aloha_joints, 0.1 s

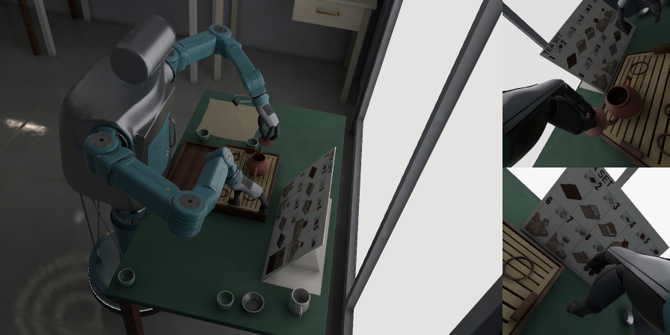R joints 96 29 -103 120 42 -84 101, 479 -78 121, 0 0 -100, 100 -4 0, 69, tips 15 5 124, 21 88 125, 4 89 125. L joints 84 70 -82 125 63 -54 31, 474 242 156, 0 0 -100, -87 49 0, 4, tips 14 -35 125, 22 -52 126, 4 -56 125. Torso joints 254. Base. Camera 602 -1047 1280, -9 70 -71, 97 21 8
[1.459, 1.228, -1.433, 2.176, 1.105, -0.945, 0.537, 0.05, 0.014, -0.035, 0.125, 0.022, -0.052, 0.126, 0.004, -0.056, 0.125, 1.671, 0.503, -1.800, 2.091, 0.737, -1.468, 1.758, 0.72, 0.015, 0.005, 0.124, 0.021, 0.088, 0.125, 0.004, 0.089, 0.125, 0.254, 0.000, 0.000, 0.000]

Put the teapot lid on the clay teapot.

[1.457, 1.107, -1.417, 2.230, 1.009, -1.048, 0.704, 0.00, 0.016, -0.049, 0.120, 0.020, -0.043, 0.122, 0.004, -0.052, 0.123, 1.671, 0.503, -1.800, 2.092, 0.737, -1.468, 1.759, 0.72, 0.015, 0.005, 0.124, 0.021, 0.088, 0.125, 0.004, 0.089, 0.125, 0.254, 0.000, 0.000, 0.000]
